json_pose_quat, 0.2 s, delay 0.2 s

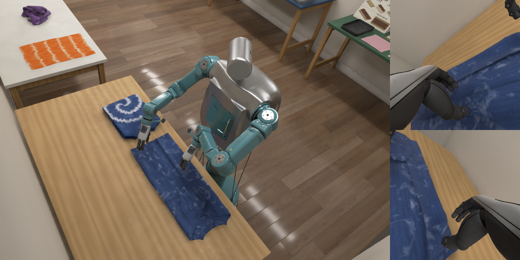R 483 -191 106, 0 0 -100, 81 58 0, 48, tips 15 15 124, 21 78 125, 4 78 125. L 336 43 106, 0 0 -100, -92 -40 0, 48, tips 15 -15 124, 21 -78 125, 4 -79 125. Base. Camera 975 793 1504, -44 -50 -75, -83 55 12
{"right": {"position": [0.483, -0.191, 0.106], "rotation": [0.000, 0.458, 0.889, 0.001], "gripper": 0.048, "thumb": [0.015, 0.015, 0.124], "index": [0.021, 0.078, 0.125], "middle": [0.004, 0.078, 0.125]}, "left": {"position": [0.336, 0.043, 0.106], "rotation": [0.000, -0.836, 0.549, -0.002], "gripper": 0.048, "thumb": [0.015, -0.015, 0.124], "index": [0.021, -0.078, 0.125], "middle": [0.004, -0.079, 0.125]}, "base": [0.000, 0.000, 0.000]}

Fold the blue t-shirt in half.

{"right": {"position": [0.505, -0.174, 0.104], "rotation": [0.000, 0.365, 0.931, 0.000], "gripper": 0.050, "index": [0.021, 0.079, 0.125], "middle": [0.004, 0.079, 0.125]}, "left": {"position": [0.349, -0.018, 0.104], "rotation": [0.001, -0.869, 0.495, 0.000], "gripper": 0.050, "thumb": [0.015, -0.014, 0.124]}}
